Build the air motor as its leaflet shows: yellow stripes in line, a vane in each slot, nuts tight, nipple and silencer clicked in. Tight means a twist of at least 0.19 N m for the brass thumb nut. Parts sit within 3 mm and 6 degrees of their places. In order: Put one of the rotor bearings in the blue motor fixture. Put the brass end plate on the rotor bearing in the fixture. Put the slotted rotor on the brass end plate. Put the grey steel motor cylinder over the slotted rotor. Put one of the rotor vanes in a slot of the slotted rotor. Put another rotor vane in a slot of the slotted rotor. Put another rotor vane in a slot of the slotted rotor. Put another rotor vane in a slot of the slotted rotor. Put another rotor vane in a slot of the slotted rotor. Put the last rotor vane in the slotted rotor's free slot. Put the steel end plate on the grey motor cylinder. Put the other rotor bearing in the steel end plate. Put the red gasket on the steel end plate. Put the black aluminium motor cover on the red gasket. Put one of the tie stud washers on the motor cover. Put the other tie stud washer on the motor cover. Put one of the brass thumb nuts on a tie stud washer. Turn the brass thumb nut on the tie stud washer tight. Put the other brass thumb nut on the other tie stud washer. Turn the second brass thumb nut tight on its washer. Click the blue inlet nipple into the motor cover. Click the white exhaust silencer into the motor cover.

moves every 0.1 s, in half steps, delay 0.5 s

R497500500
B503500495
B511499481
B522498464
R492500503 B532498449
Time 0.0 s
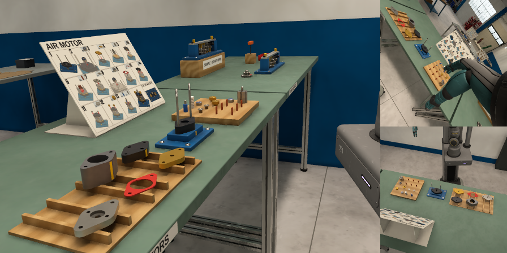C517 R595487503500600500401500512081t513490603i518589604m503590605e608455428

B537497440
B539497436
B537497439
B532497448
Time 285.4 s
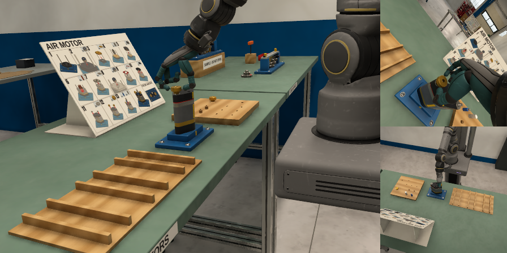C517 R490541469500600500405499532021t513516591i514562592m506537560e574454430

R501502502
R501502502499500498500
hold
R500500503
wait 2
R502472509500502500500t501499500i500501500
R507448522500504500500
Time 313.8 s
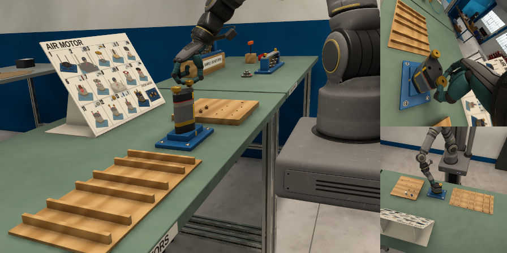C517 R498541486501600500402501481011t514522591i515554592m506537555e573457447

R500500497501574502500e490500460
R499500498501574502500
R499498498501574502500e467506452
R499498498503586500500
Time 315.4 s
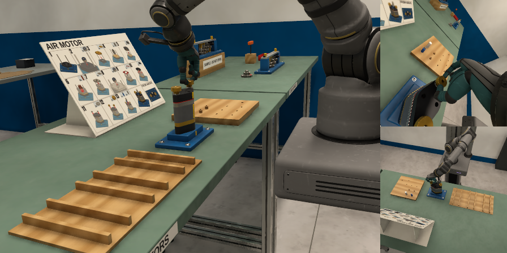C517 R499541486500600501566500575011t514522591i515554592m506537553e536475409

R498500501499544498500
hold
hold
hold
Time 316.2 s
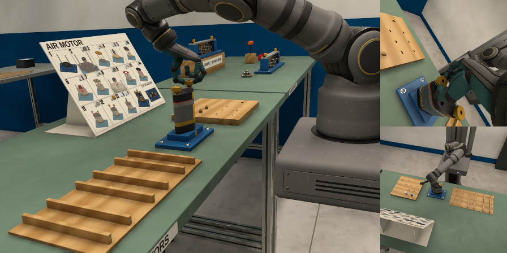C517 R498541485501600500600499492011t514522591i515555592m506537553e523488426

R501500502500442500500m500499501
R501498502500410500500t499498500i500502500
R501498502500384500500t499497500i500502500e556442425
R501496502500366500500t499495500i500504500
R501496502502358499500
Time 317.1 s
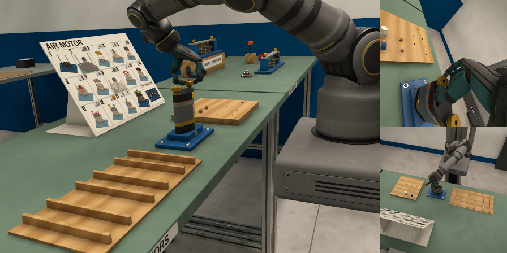C517 R498541486499600500591501542015t514520591i515557592m506537554e531480415

R498500501500360500500
R497504500500368500500
R499508498500384500500
R499510498500402500500m500500501
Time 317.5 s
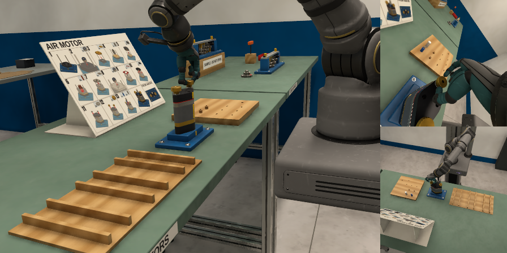C517 R499540486500600500524500597018t513517591i514561592m506536558e549466410

R500510500500416500500
R500506503500426500500
R499502506502426499500
R499500506502422499500
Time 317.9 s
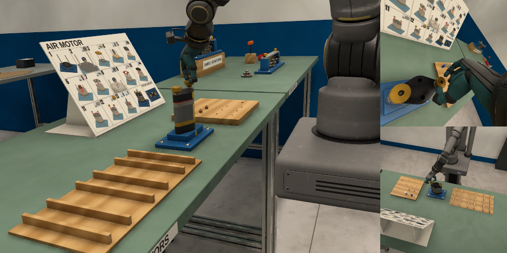C517 R498540486500600500451500587018t513518591i514561592m506536562e569455424

R497498502501420502500
R496498501500412503500
R494498502500394503500
R497498502500376503500
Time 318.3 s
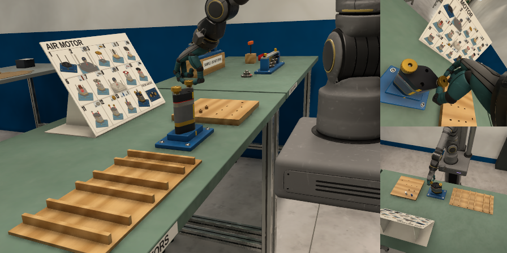C517 R498541486501600499418501558018t513518591i514561592m506536562e574455431

R497498502500364503500
R498498501500358503500
R500500500500356503500e474560622
R500500500500356500500
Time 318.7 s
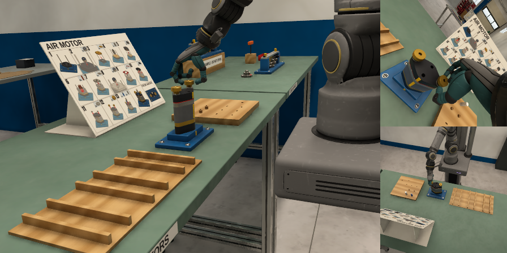C517 R498541486501600500401501513018t513518591i514561592m506536562e573455439

R501502502500356500500
R503502500500358500500
R503502500500358500500
R503500500500366497500
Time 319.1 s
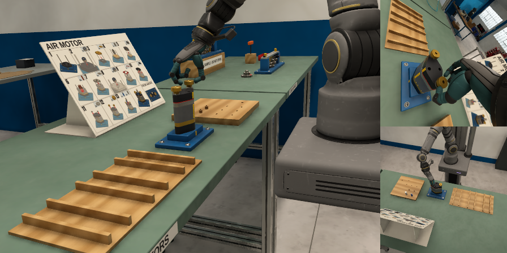C517 R497541486500600500420500440018t513518591i514561592m506536562e570461458

R500500500500388497500
R500498500500416497500
R500498500502450499500
R500498500
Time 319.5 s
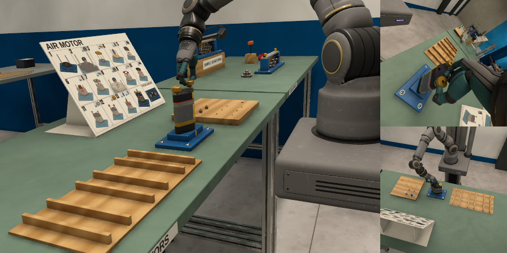C517 R498541486499600500478500402018t513518591i514561592m506536562e562473472

hold
hold
hold
R500500500t501504500i500496500
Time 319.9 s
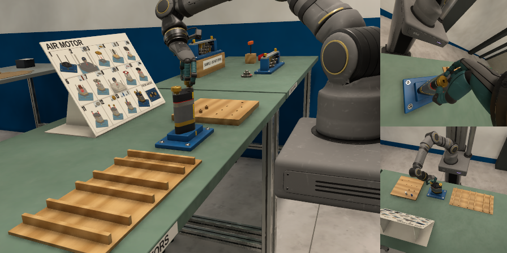C517 R498541486500600499537500407018t513518591i514561592m506536562e553480474

R500500500500502500500t501505500i501495500
R500500500500506500500i501494500
R500500500500514500500i501494500
R500500500500534500500t500497500i501494500
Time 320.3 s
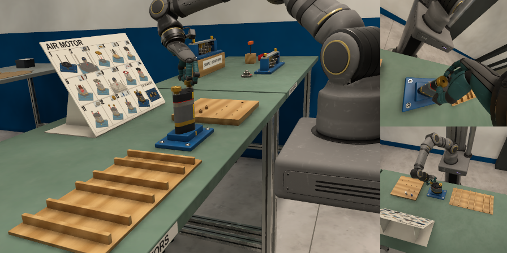C517 R498541486500600500543500410018t513518591i514561592m506536562e552480474

R500498500500558500500t500501499i500497498
R500500503500590500500t501505497i501495496m500500498
R498500504500616500500t501510496i501493495m500500497
R500498503498634501500t501508497
R500498503498640501500t501509497i501490496m500500497
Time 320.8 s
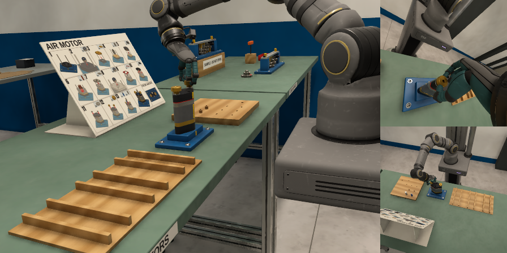C517 R498541485500600500536500407012t514520591i515555593m506536562e553479474

R501498502498644501500m500500497
R501498502498644501500
R501498502500644500500m500500497
R501500502500644500500
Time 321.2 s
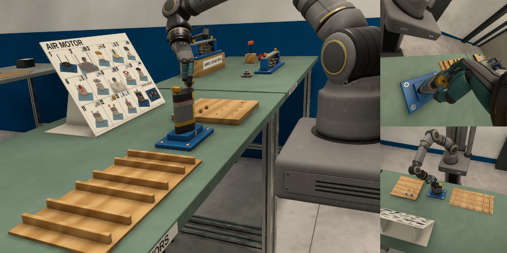C517 R498541486500600501491501400011t514522590i515554591m506536560e562472471

R503500500500644500500
R504500502500642500500m500500498
R503500500500624500500
R503500500501602502500
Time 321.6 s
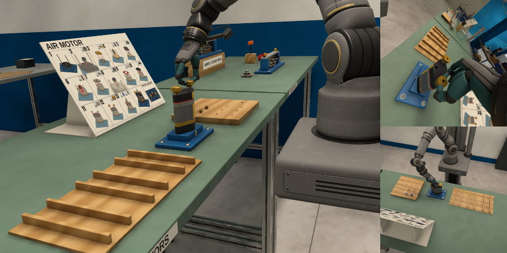C517 R497541486500600500417500444011t514522591i515554592m506536557e571461457

R503500500501584502500m500501499
R502500499501576502500
R502498499500574503500e492498463
R500498497501574502500e480500460
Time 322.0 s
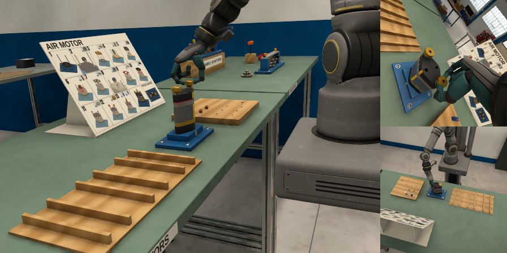C517 R498541486501600500401501510011t514522591i514554592m506537555e574455439

R499498498501574502500
R499498498501582502500e449512438
R500498500500602500500
R500498500502622499500
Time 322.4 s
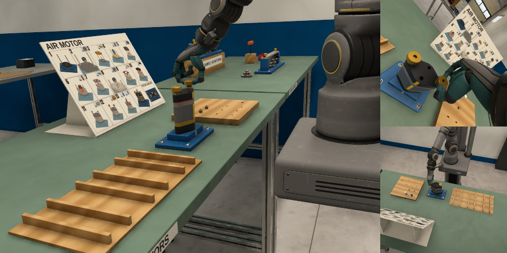C517 R498541487501600500420501560011t515523590i514555592m506537553e574455431

R500502500502636499500
R500502497502642499500
R500502497500644500500
R499502498499644498500e377590499
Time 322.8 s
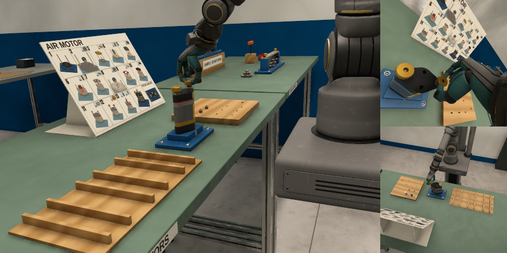C517 R498541486499600499448500585011t514523591i514555592m506537553e567456422

R499502498499642498500
R499502498497642500500
R499502498498642501500
R497502500498632501500e433564588
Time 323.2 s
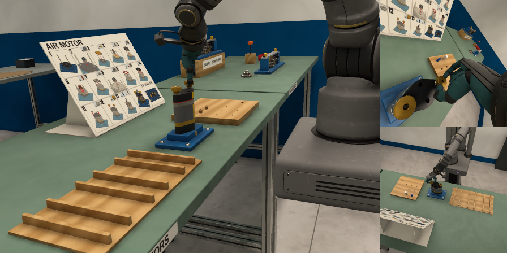C517 R499541486500600500520500598011t514522591i514554592m506537553e546468408

R497502500499610498500e458542584
R498502501499580498500
R498500501499546498500
hold
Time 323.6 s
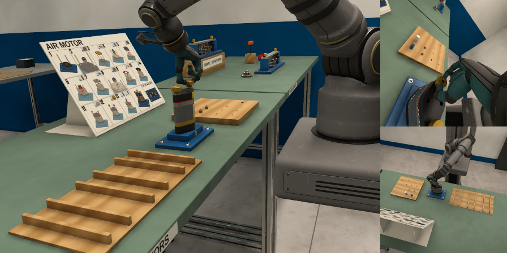C517 R499541486500600500584500554011t514522591i514554592m506537553e529482414

R500500500498508501500
hold
hold
R501500502500496500500t500507497i502491496
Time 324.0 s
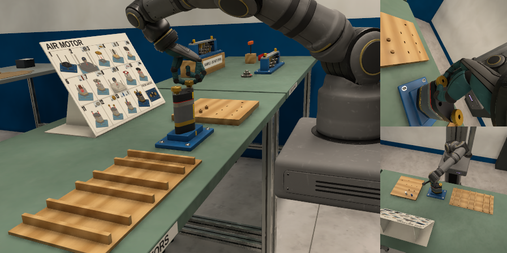C517 R498541485500600501600500498011t514522591i514555592m506537553e523487425

R501500502500490500500t500503499i501496499
R501500502500468500500t500499500i500501500
R501500502498444501500
R501498502498410501500t499498500i499502500e536458438
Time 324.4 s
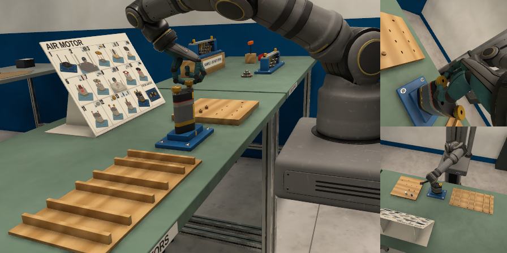C517 R498541485500600500600500492011t514522591i514555592m506537553e523488426

R501498502500384500500t499497500i499502500
R501496502500366500500t499495501i499504500e576426425
R501496502502358499500t499496500
R501498502502356499500t500499500i500503500m500499504
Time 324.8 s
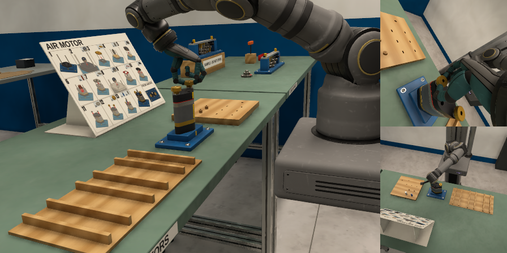C517 R498541486500600500600500501012t515522591i515555592m506537553e524486423

R500500503502354499500m500499506e620412487
R500500503502354499500i500501499m500499506
R500500503500356500500m500500505
R498502501500362500500
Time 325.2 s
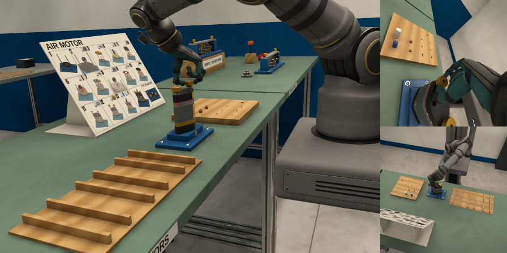C517 R498541486499600500581501559018t514518591i514559592m506537553e534476412

R497504500500370500500m500500502
R498508497500386500500
R499510498500404500500m499500501
R500510500499418498500
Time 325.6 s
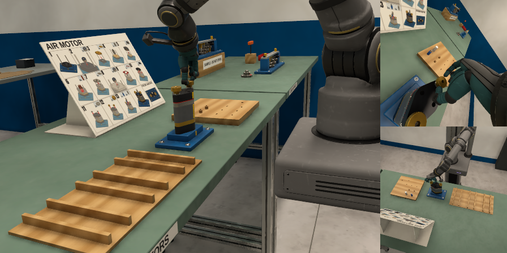C517 R499540487500600500514500599018t514518591i514561592m506536559e554462413

R500506503499424498500
R499502506500426500500
R499500506501422502500
R498498504501420502500
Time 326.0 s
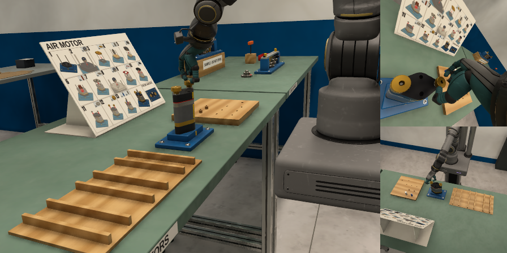C517 R498540486500600500446500584018t514518591i514561591m506536562e571455427

R494496502501414502500
R494496502500396503500
R496498501500378503500
R496498501500364503500
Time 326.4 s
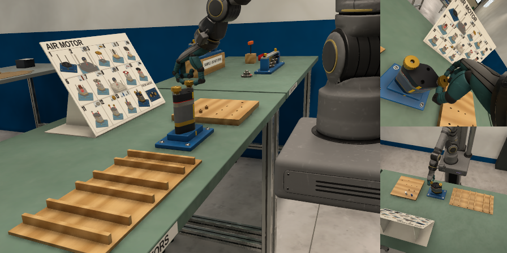C517 R499542486501600499413501550018t514518591i514561591m505536562e574455433

R498500501500358503500e486546625
R501500502500356503500
R501500502500356500500
R501500502500356500500
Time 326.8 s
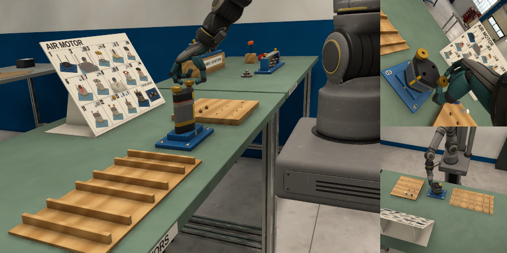C517 R498541486501600500400501497018t514518591i514561591m505536562e573456443

R501502502500358500500
R503502500499358498500
R502502499500364497500
R502500499500386497500
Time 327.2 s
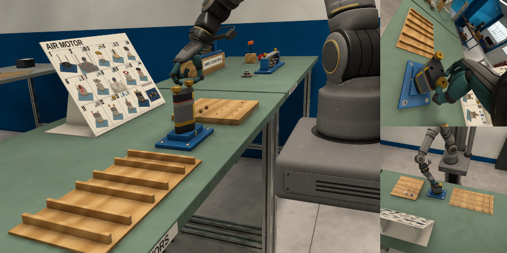C517 R497541486499600500432500426018t514518591i514561591m505536562e570464462

R500500500502414499500
R500498500502448499500
hold
hold
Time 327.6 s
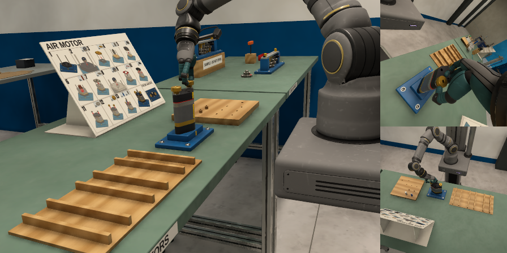C517 R498541486499600500496500400018t514518591i514561591m505536562e559476473

hold
hold
R500500500t500504499i500497500
Rt500505500i500495501
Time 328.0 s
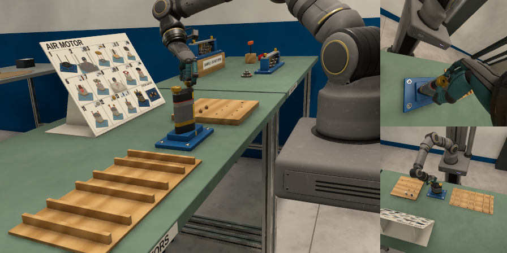C517 R498541486500600500542500409018t514518591i514561591m505536562e553480474

R500500500500506500500
R500500500500514500500i501495500
R500500500500534500500t500497500i501494500
R500500500500558500500i501496500
